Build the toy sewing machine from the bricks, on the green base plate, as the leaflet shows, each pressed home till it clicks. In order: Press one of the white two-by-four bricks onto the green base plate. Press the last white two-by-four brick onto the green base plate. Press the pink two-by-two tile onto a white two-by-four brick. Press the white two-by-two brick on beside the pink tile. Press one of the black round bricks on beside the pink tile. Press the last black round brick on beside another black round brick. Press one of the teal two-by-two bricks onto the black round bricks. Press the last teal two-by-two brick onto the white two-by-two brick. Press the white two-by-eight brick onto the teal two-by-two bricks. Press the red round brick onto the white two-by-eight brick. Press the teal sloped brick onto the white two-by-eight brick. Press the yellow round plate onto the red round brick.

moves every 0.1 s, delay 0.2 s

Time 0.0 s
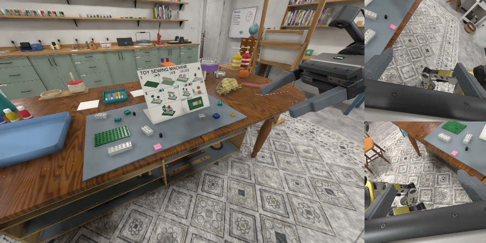C535 R551535315417555502508509599110e627529253 L419539286578549538556472422110e378566217 E485535

hold
R500497500 L500497500
R500490500e500491500 L500490500e500490500
R500483500e500481499 L500483500e501482500
R500479500e500476499 L500479500e501479499
R500480500e500478499 L500481500e500480500
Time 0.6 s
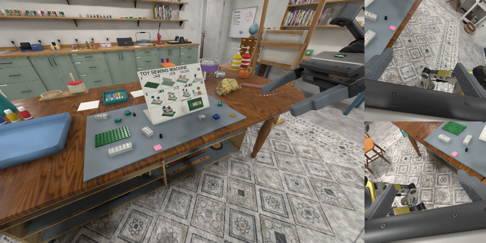C535 R551534315417555502508509599110e627531253 L419538286578549538556472422110e378566217 E485535

R500485500e500484499 L500486500e500485500
L500493500
hold
hold
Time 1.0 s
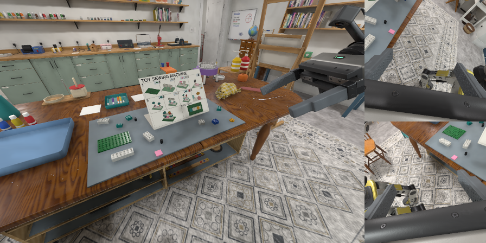C535 R551535315417555502508508599110e627530253 L419539286578549538556472422110e378566217 E485535

hold
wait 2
B503500507
B508500518
B514500530
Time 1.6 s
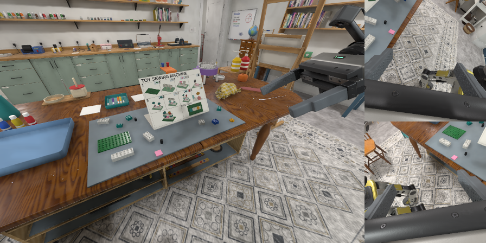C535 R551535315417555502508509599110e627529253 L419538286578549538556472422110e378565217 E485535

L499501500 B519501542
R499500501 B523501552
B526502561
R499500501 B530502567
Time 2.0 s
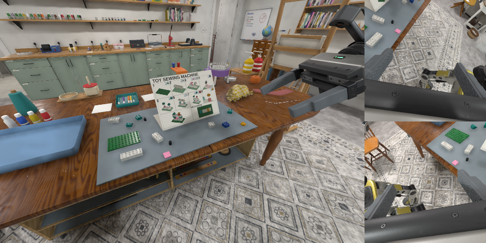C535 R551535315417555502508508599110e627529253 L419538286578549538556472422110e378565217 E485535

L499500500 B532502572
B533502574
B532502574
B531502572
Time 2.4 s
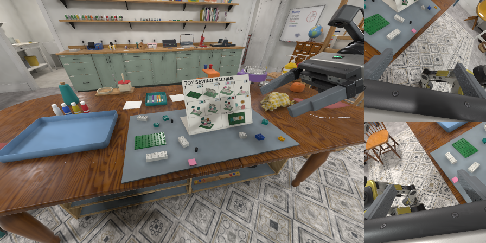C535 R550535315417555502508509599110e627529254 L419539286578549538556472422110e378566216 E485535

B530502569
B528502563
B524501554
B519501544
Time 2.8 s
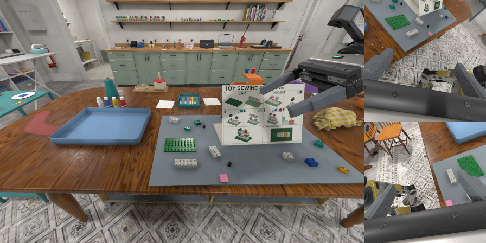C535 R550535315417555502508509599110e627529254 L419538286578549538556472422110e378566217 E485535

B514501533
R501500499 L501500500 B509500521
B504500509
R502500499 B503500496
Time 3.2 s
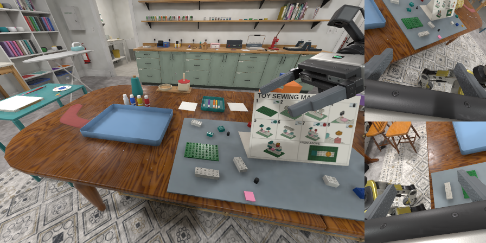C535 R550535315417555502508509599110e627529254 L419539286578549538556472422110e378565216 E485535

B507500483
L500500501 B513499470
B519499459
R501500500 L501500502 B523499449
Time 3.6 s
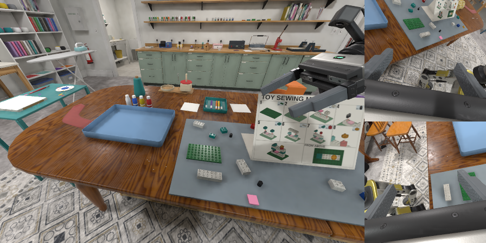C535 R551535315417555502508508599110e627529254 L419539286578549538556472422110e378566217 E485535

B527499441
B530498434
B532498429
B533498426
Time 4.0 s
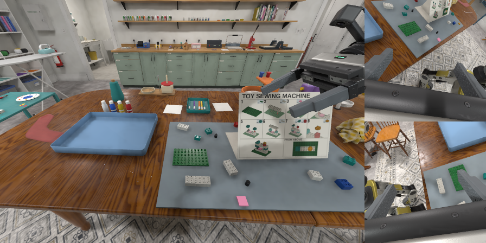C535 R551534314417555502508508599110e627529253 L419538286578549538556472422110e378565217 E485535

R501500500 B533498425
B532498427
B530498431
B527498438
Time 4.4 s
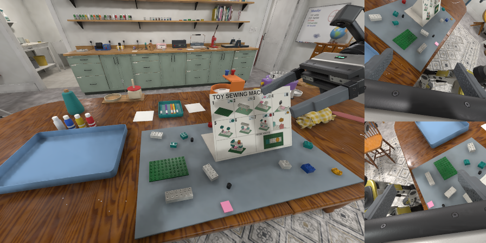C535 R551535314417555502508508599110e628529253 L419539286578549538556472422110e378565217 E485535

B524498446
B520499455
R499500500 B515500465
B510500477
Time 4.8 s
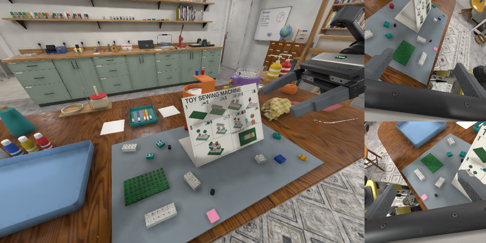C535 R551535314417555502508509599110e627529253 L419539286578549538556472422110e378565217 E485535

B505500490
R499500500 L499500499
hold
L500500499
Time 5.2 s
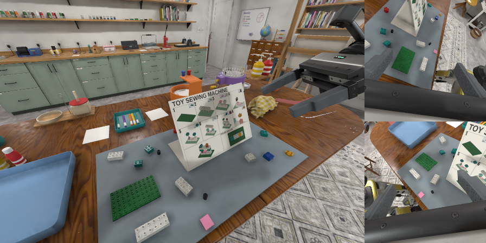C535 R551535314417555502508509599110e627529253 L419539286578549538556472422110e378565217 E485535

hold
hold
hold
E500505
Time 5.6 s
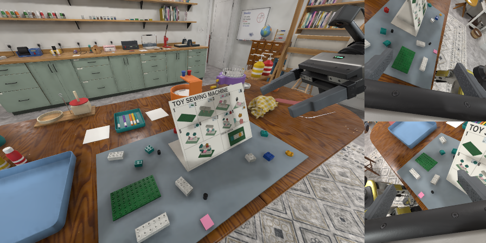C535 R550535315417555502508509599110e627529253 L419539286578549538556472422110e378565217 E485535

E502525
E504550
E505565
E504558
hold
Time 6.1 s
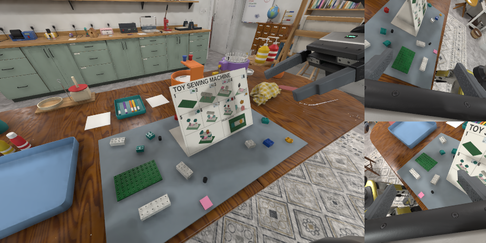C542 R551532315417555503509509599110e628526253 L420536287579549538555472421110e378563219 E486543

hold
hold
hold
hold
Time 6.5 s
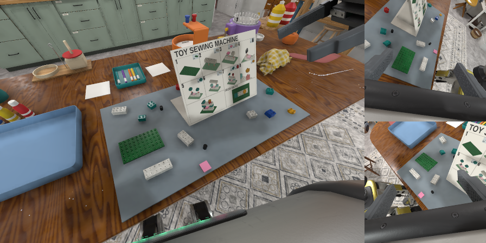C552 R552528316417555504510509599110e628523253 L420532290579549537554472421110e378559222 E486552

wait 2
L499504515502495501500
L498507531504490502500
L497510543506487503500
L495511550507484504500
